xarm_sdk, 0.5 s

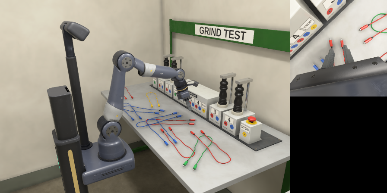R 555 -41 963, 30 -15 -94, -41 -91 1, 28. Base. Camera -241 -1162 1581, 38 85 -37, 90 -43 -5
arm.set_servo_cartesian([554.6, -40.9, 963.4, 179.3, -19.3, -24.0])
arm.set_gripper_position(215)
base.move(0.0, 0.0, 0.0)

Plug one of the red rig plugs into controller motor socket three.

arm.set_servo_cartesian([592.5, -11.6, 902.4, 179.8, -24.9, -30.3])
base.move(-0.1, 0.1, 0.0)
